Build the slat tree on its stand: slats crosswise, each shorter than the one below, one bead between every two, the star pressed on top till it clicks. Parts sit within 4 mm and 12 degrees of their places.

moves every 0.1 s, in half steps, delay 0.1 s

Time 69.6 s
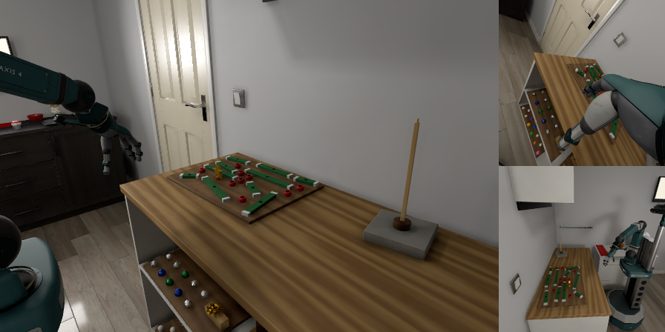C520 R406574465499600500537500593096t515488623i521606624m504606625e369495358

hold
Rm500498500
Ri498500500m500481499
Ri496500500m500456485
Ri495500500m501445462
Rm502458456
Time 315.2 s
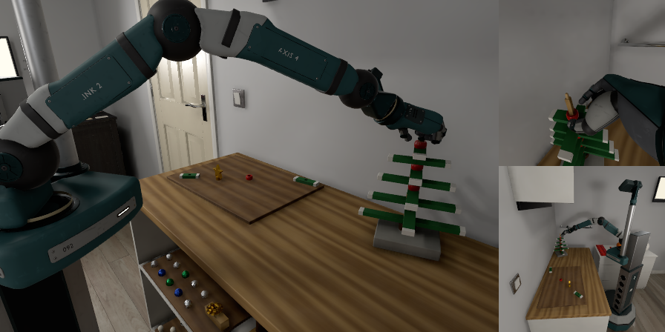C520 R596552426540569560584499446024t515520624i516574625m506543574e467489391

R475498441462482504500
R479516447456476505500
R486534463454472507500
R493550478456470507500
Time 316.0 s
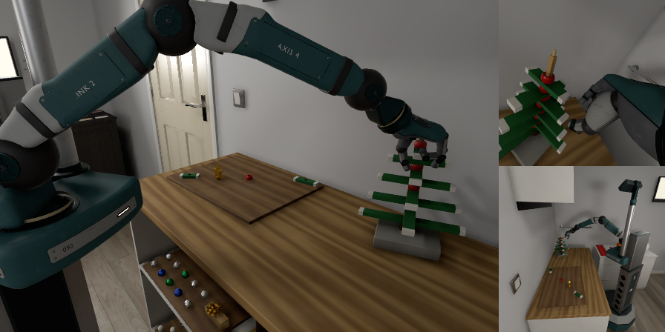C520 R590564411520595525597484483024t515520624i516574625m506543574e469491388

R500504500
R498500498500500500500
hold
R500500500
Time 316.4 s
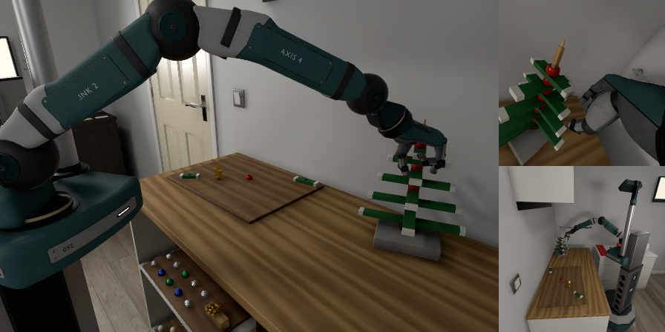C520 R590566411519596523598484486024t515520624i516574625m506543574e469491388

B494500498
B483500493
B470500487
B458501482
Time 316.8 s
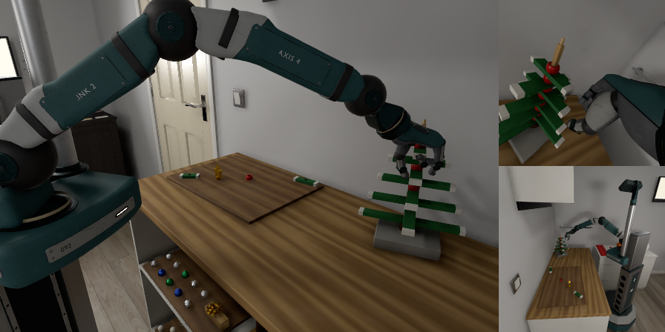C520 R587566410519596523598484485024t515520624i516574625m506543574e463491389

B449501478
R498500498 B442501476
B437501474
B435502472
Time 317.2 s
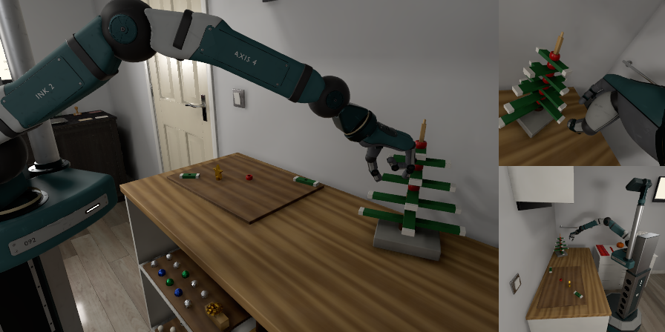C520 R567566406520596521596484478024t515520624i516574625m506543574e442491393

R500498498 B435502472
B437502474
B442501477
B450501480
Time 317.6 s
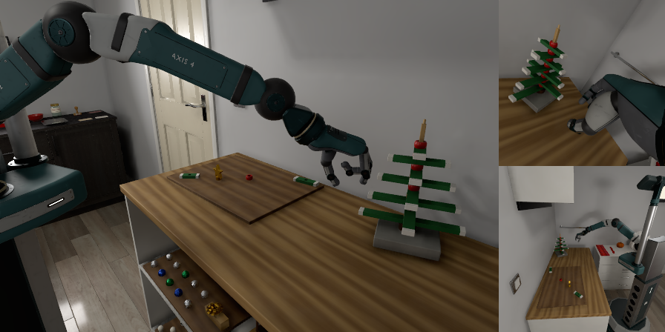C520 R543566401522596520594484470024t515520624i516574625m506543574e418491399

R502502500 B459501483
R502502500 B470500487
B483500494
B495500499
